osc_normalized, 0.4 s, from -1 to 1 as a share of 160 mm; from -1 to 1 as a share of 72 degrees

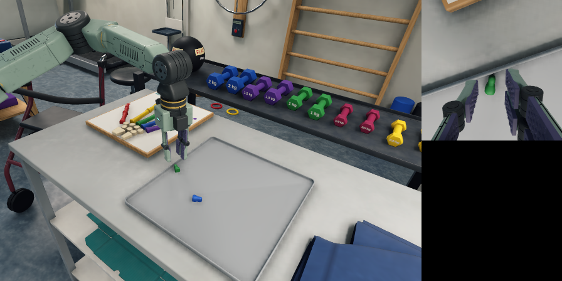R 567 -409 57, 0 1 -100, 95 -32 0, 30. Base. Camera 126 -839 511, 68 48 -55, 60 -80 5

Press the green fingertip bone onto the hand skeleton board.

[-0.003, -0.040, -0.050, -0.006, -0.002, 0.001, 1.00, 0.000, 0.000, 0.000]
